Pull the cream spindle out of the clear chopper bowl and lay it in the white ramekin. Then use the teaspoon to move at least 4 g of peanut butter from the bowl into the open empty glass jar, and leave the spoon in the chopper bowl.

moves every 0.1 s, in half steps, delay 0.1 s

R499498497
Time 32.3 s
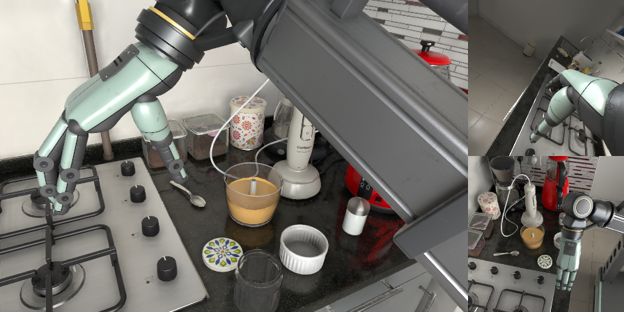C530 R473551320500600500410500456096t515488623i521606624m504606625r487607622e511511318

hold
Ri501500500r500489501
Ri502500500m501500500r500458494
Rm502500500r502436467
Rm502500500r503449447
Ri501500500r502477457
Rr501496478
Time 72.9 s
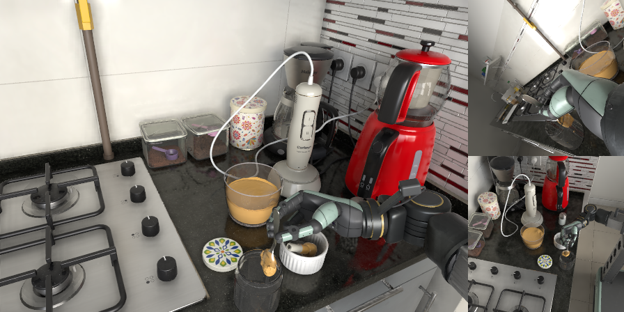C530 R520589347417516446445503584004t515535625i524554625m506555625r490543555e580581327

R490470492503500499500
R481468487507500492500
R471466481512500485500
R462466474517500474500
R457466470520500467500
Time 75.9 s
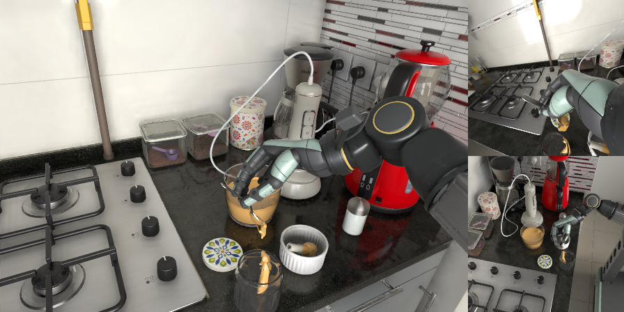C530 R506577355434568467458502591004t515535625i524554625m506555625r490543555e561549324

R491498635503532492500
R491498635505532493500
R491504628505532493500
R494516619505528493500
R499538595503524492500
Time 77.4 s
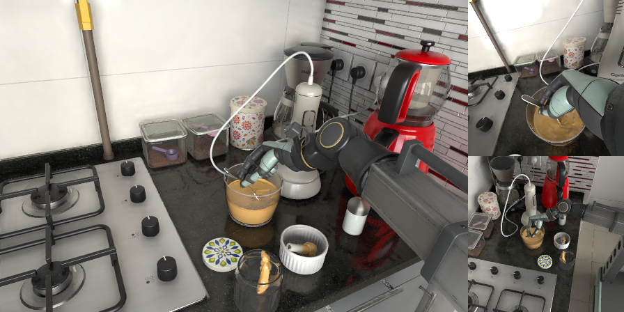C530 R509601398434574492490502599004t515535625i524554625m506555625r490543555e556565351

R503518499502500482500
R499508497503500478500
R497496497503500473500
R491486497503500467500
R486480497504500463500
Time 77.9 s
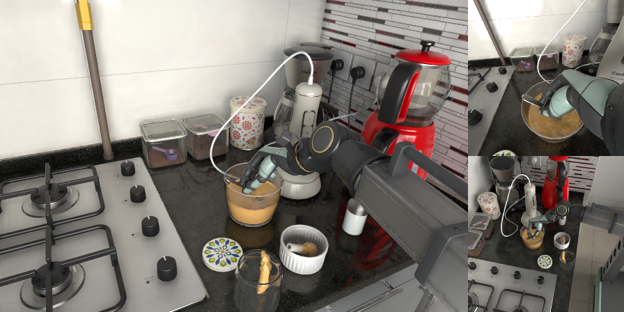C530 R510604398443582493490501599004t515535625i523554625m506555625r490543555e552565350

R482474496505500461500
R480470497506500458500
R478468497505500455500
R476468496506500451500
R474470495506500451500
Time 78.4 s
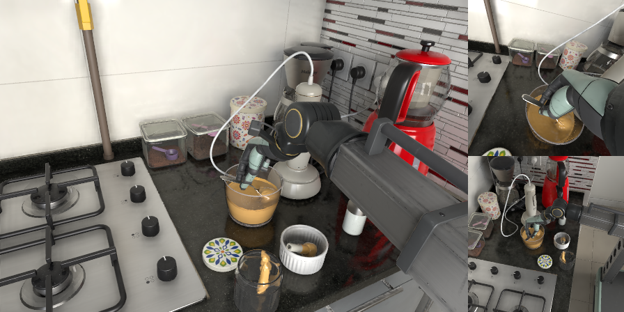C530 R508600398468595496490501600004t515535625i523554625m506555625r490543555e540556350

R476470496506500451500
R478470497505500451500
R480470495504500453500
R482472496504500457500
R487478495505500468500
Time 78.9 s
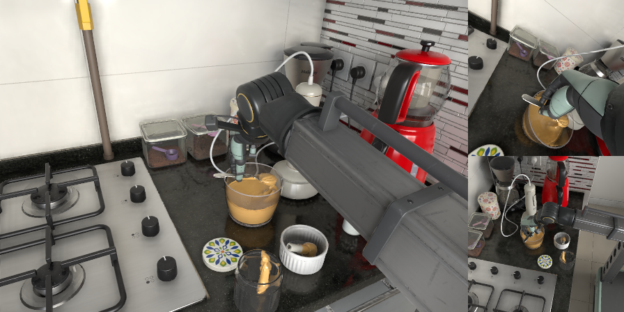C530 R505595398501600500490501600004t515535625i523554625m506555625r490543555e523548349

R491484497503500480500
R494490498501500490500
hold
R499498497
hold
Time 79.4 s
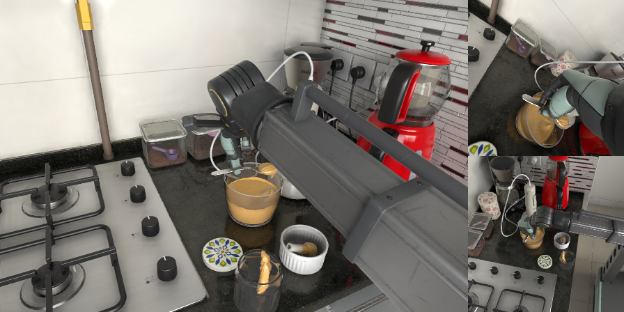C530 R504592398516599501491500600004t515535625i523554625m506555625r490543555e515545349

hold
hold
hold
hold
hold
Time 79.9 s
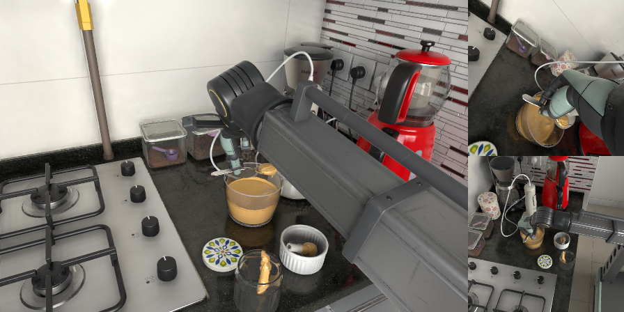C530 R504592398516599501490500600004t515535625i523554625m506555625r490543555e515545349

Rt502517494i498490496m500495498
hold
hold
hold
hold
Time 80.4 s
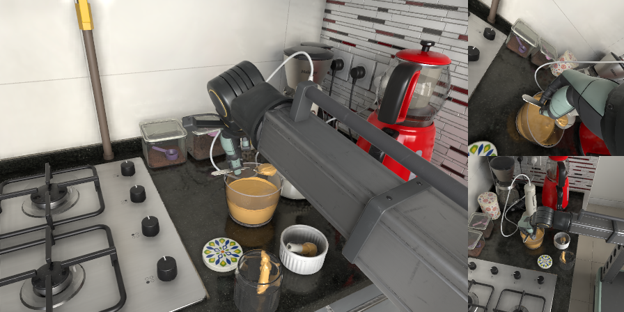C530 R504592398516599501490500600004t514536625i523554625m506556626r490543555e515545349

hold
R498498487500498500500
R497498473500494500500
R491498446500488500500
R490498420500484500500
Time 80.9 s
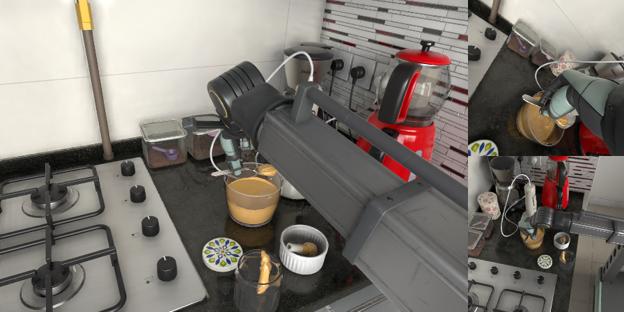C530 R504592396516599501490500599004t514536625i523554625m506556626r490543555e515545347

R486498394500480500500t504517494m500494497
R486498376499476502500
R485498368499474502500
R486498364499472502500
R484498363499472502500
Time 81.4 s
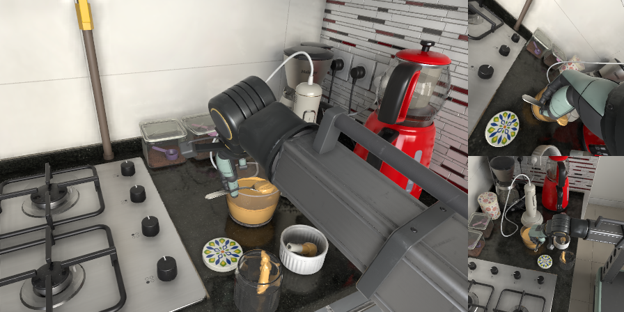C530 R502592376515599504476500597004t514536625i523554625m507556626r490543555e518546328

R486498364499472502500
R486498364499472502500
R487498366499472502500
R489500375499474502500
R492500391499478502500
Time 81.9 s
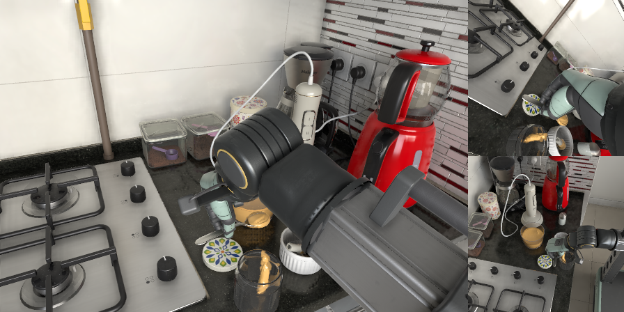C530 R499592349513599507457499590004t514536625i523554625m507556626r490543555e523547304

R493500417498484499500
R495498443498488499500
R496498469t505517494m499493496
hold
hold
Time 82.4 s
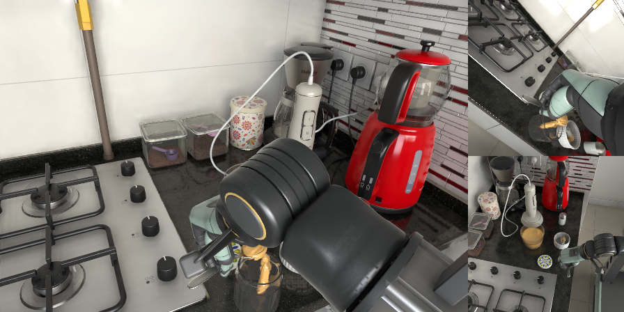C530 R498592333512599508447500584004t515536625i523554625m507556625r490543555e527547290

hold
hold
hold
hold
hold
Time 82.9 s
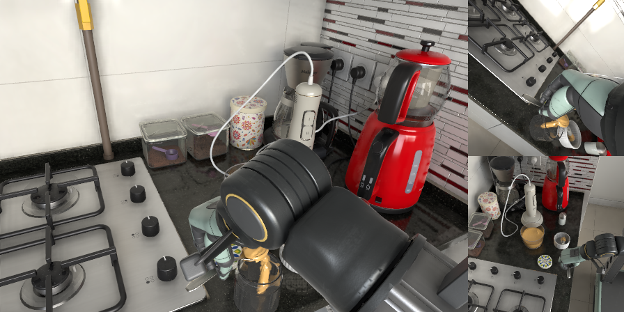C530 R497592332512599508446500584004t516535625i523554625m507555625r490543555e527547290

hold
hold
hold
hold
R500496500498500506500
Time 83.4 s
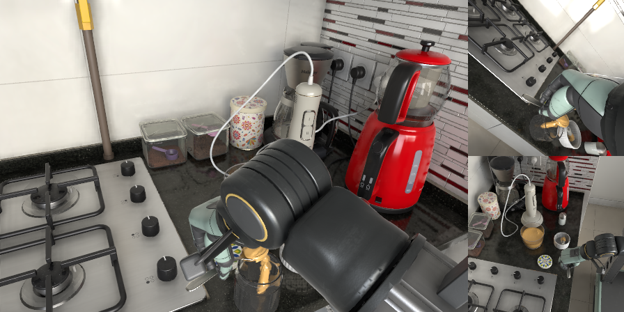C530 R497592332512599508446500584004t516535625i523554625m507555625r490543555e527547290

R502492501493500513500
R505488504486500523500
R509486505479500531500t502517494m499494497
R511484506474500538500
R512484508473500539500
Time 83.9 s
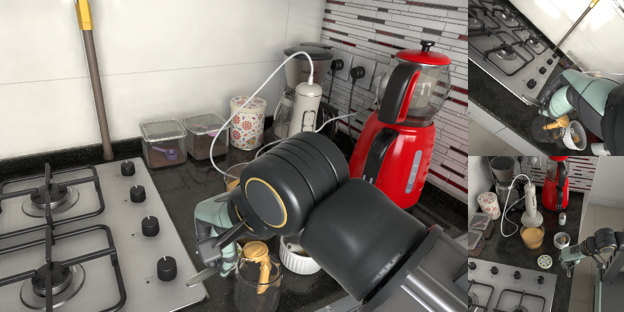C530 R498591333502600501446500584004t516535625i523554625m507555625r490543555e531546293

R514484509473500541500
R516484510475500542500
R518486510473500541500
R519488513473500541500
R521492514473500541500
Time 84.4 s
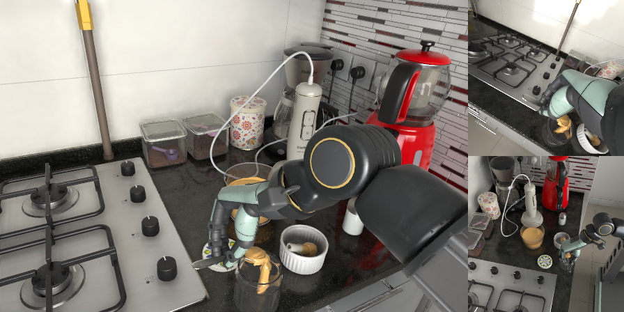C530 R500588334473595483446500584004t515535625i523554625m506555625r490543555e544547301

R521496514473502541500
R523500514473502541500
R524504515473500541500
R526508517473500541500
R526510517473500541500
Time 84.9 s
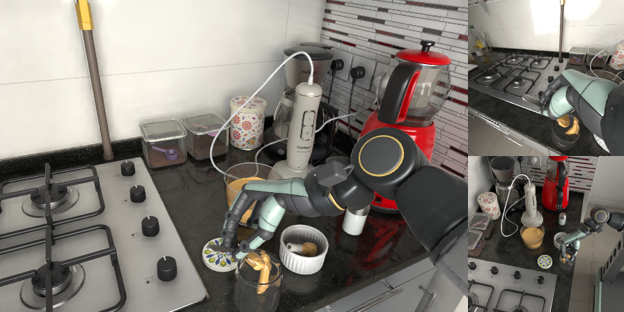C530 R503587336448578466446501584004t515535625i523554625m506555625r490543555e557554309

R526514517473500541500
R526518517473500541500
R528524518473500541500
R528528518473500539500
R529530519473500539500
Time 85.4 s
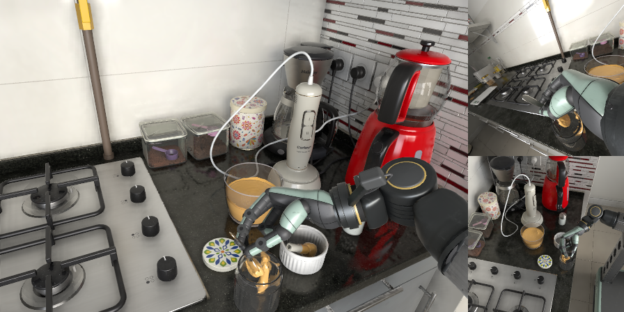C530 R508589340428551453446501584004t515535625i523554625m506555625r490543555e568566317

R529530519477500536500
R529526519481500531500
R528520518486500523500
R528514516489500513500
R528508516493500508500
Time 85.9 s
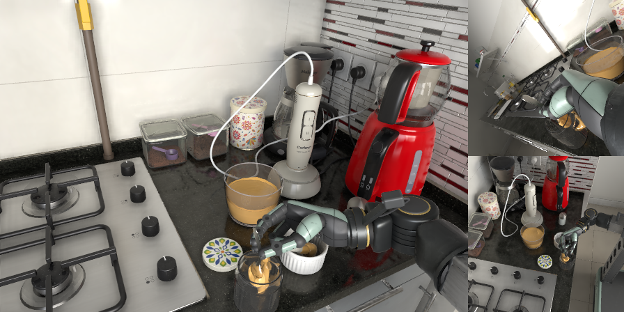C530 R514594343419524447446501584004t515535625i523554625m506555625r490543555e575582323

R526502516495500507500
R523498514496500505500
R515490512
R507484505
R504476501499500502500
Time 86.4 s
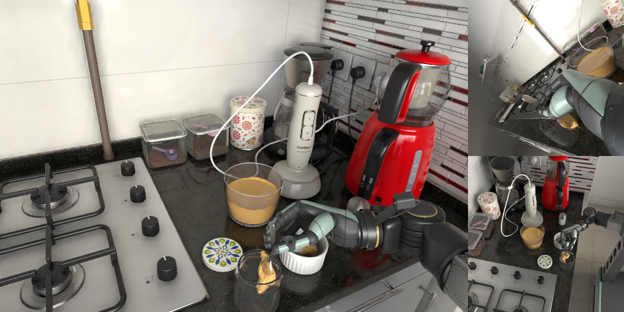C530 R519594347418518446446502584004t515535625i523554625m506555625r490543555e580585326

R500472500
R500470500
R498472499
R497472497
R495470496
